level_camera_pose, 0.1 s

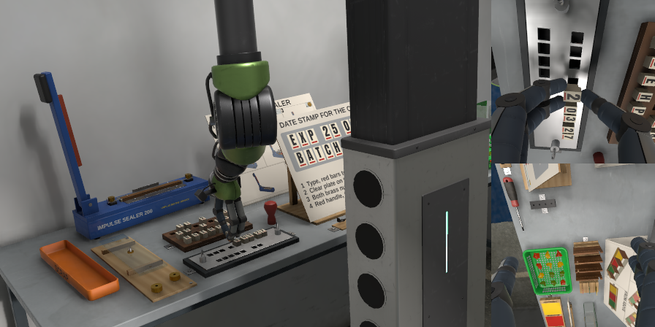R 461 243 1893, 0 100 0, -57 0 82, 126, tips 0 -75 146, 12 74 147, -12 74 147. L -89 553 1333, 0 100 0, -57 0 82, 15, tips 0 16 146, 12 -16 147, -12 -16 147. Base. Camera 605, -2 28 96, 100 9 0
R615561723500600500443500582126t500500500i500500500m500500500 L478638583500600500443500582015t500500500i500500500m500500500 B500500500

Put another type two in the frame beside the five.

L478640583500600500445500584000t500496499i500502499m500502499
